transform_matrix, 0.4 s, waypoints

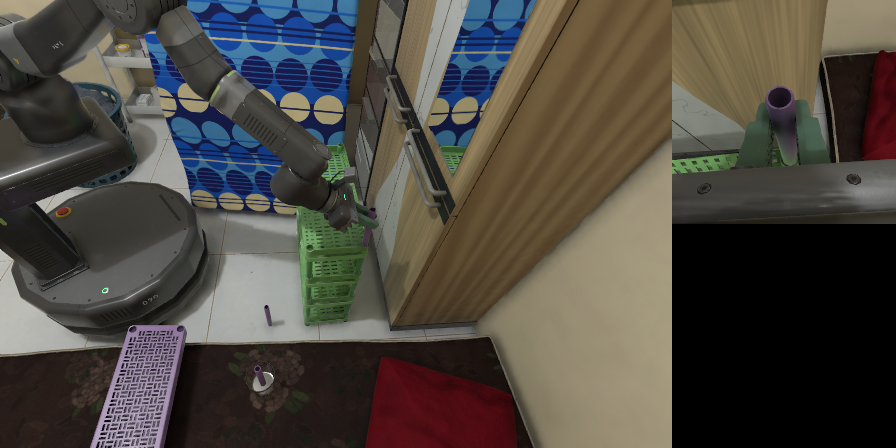R 500 -682 473, 65 -50 -57, -60 -80 0, 16. Camera 69 -959 1055, 47 43 -77, 73 -67 8
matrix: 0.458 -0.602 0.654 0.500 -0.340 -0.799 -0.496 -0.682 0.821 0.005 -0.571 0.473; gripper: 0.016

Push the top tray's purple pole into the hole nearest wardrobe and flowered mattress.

matrix: 0.467 -0.602 0.648 0.500 -0.350 -0.799 -0.489 -0.681 0.812 0.002 -0.583 0.474; gripper: 0.000
